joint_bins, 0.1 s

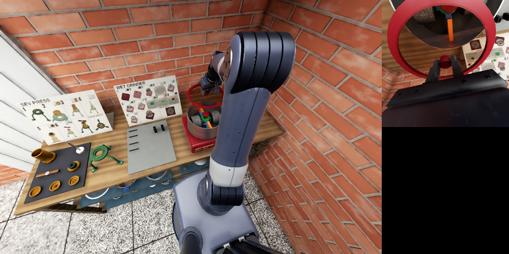R joints 19 27 85 11 52 149, 546 -136 311, 32 4 -95, -12 99 0, 29. Torso joints 578. Base. Camera 10 131 793, 55 -18 -81, -31 -95 0

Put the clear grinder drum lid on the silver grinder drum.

128 118 141 129 125 127 1 128 128 128 128
